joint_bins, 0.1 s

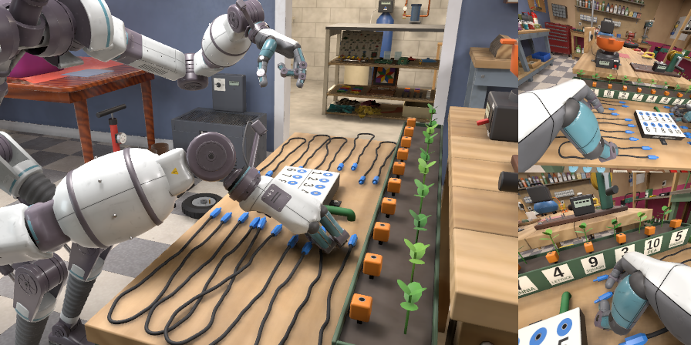R joints 76 33 -38 96 25 -62 84, 927 -147 0, 34 55 -76, 85 -52 1, 15, tips 25 33 133, 26 84 135, 9 54 93. L joints 60 63 -8 126 66 -69 69, 694 286 196, 17 -62 -77, -96 -27 0, 50, tips 22 -10 153, 21 -106 155, 9 -54 93. Torso joints 284. Base. Camera 1084 -857 409, -35 86 -37, 93 37 0

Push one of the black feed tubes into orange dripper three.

128 129 128 128 130 129 126 31 128 130 128 128 127 128 128 128 128 128 128 128 128 128 128 128 107 128 128 128 128 128 128 128 128 128 128 128 128 128
